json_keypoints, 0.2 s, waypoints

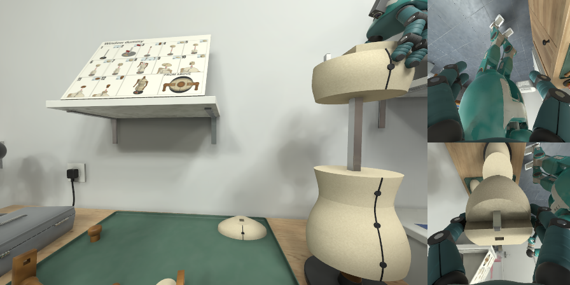R 407 -373 1242, 13 39 -91, -96 30 0, 101, tips 0 -60 146, 12 58 147, -12 58 147. L 270 272 987, -35 -31 -88, 68 -73 -1, 109, tips 0 63 145, 12 -63 147, -12 -62 147. Base. Head -12 2. Camera 197 -20 1115, 98 -21 -3, -21 -98 0
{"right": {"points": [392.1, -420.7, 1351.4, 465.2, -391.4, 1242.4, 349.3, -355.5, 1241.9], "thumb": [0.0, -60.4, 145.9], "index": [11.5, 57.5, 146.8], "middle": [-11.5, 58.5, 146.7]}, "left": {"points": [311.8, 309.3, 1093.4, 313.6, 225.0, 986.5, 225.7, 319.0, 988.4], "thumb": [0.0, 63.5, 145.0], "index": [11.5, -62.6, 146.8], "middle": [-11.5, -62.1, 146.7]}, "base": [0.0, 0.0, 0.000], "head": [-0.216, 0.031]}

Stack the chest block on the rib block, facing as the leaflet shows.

{"right": {"points": [391.9, -420.7, 1350.6, 458.2, -389.1, 1241.8, 356.2, -357.6, 1241.1], "thumb": [0.0, -21.8, 143.0], "index": [11.5, 26.9, 145.9], "middle": [-11.5, 27.9, 145.8]}, "left": {"points": [311.7, 309.4, 1093.5, 313.6, 225.0, 986.6, 225.6, 319.2, 988.5], "thumb": [0.0, 63.4, 145.1], "index": [11.5, -62.9, 146.6], "middle": [-11.5, -62.0, 146.7]}, "base": [0.2, -0.1, 0.000]}
